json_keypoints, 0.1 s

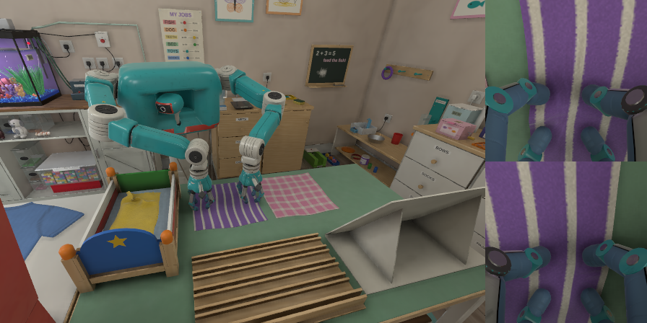R 497 -29 7, 0 -1 -100, -83 -55 1, 39, tips 0 -26 123, 26 0 123, 0 27 123, -28 0 123. L 537 149 7, 0 1 -100, 54 -84 0, 39, tips 0 26 123, 26 0 123, 0 -27 123, -27 0 123. Base. Camera 1118 -178 546, -78 39 -50, 44 90 3
{"right": {"points": [497.0, -28.6, 127.1, 521.2, -13.1, 6.9, 472.2, -45.7, 7.3], "thumb": [0.0, -25.7, 123.1], "index": [26.4, 0.0, 123.1], "middle": [0.0, 26.6, 123.0], "ring": [-27.7, 0.0, 123.2]}, "left": {"points": [536.4, 148.7, 127.0, 552.6, 124.8, 6.9, 520.5, 174.2, 7.2], "thumb": [0.0, 25.8, 123.1], "index": [26.4, 0.0, 123.1], "middle": [0.0, -26.5, 123.1], "ring": [-27.0, 0.0, 123.1]}, "base": [0.0, 0.0, 0.000]}

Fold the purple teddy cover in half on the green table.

{"right": {"points": [497.6, -27.8, 123.7, 518.2, -14.4, 3.6, 476.0, -42.5, 3.9], "thumb": [0.0, -20.8, 123.1], "index": [21.5, 0.0, 123.1], "middle": [0.0, 21.7, 123.0], "ring": [-22.8, 0.0, 123.2]}, "left": {"points": [535.9, 148.6, 123.8, 549.6, 127.9, 3.7, 522.1, 170.3, 3.9], "thumb": [0.0, 21.0, 123.1], "index": [21.5, 0.0, 123.1], "middle": [0.0, -21.6, 123.1], "ring": [-22.1, 0.0, 123.1]}}
